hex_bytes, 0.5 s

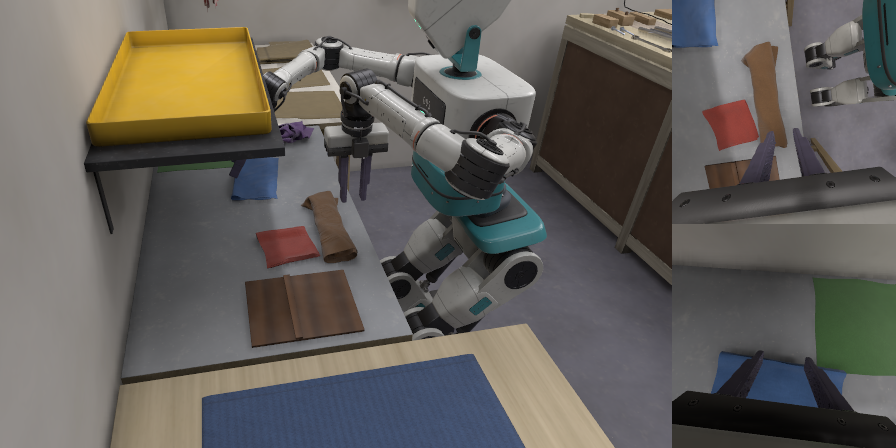R -277 714 1341, -45 89 -4, -9 0 100, 75. L 47 615 1025, -1 100 7, 98 0 21, 33. Base. Camera 756, 1 56 83, 100 -1 0

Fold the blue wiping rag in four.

7A67F28F17FE8187FE6AA800800800800800800BD2800800800
